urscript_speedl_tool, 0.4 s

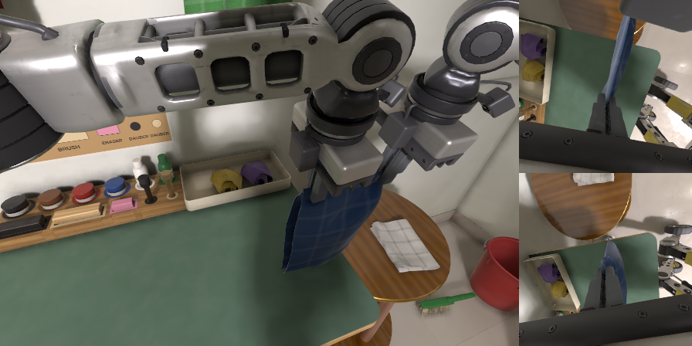R 199 240 317, -8 97 21, 32 23 -92, 4. L 82 239 275, 1 97 25, 34 23 -91, 4. Base. Head -10 37. Camera 1264, 0 60 80, 100 0 0

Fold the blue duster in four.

speedl(in_tool([0.002, -0.008, 0.007, 0.00, 0.00, 0.00]), a=5) # right
rq_move(254) # right
speedl(in_tool([0.000, -0.009, 0.010, 0.00, 0.00, 0.00]), a=5) # left
rq_move(255) # left
set_base([0.000, 0.000, 0.000])
set_head([0.00, 0.00])
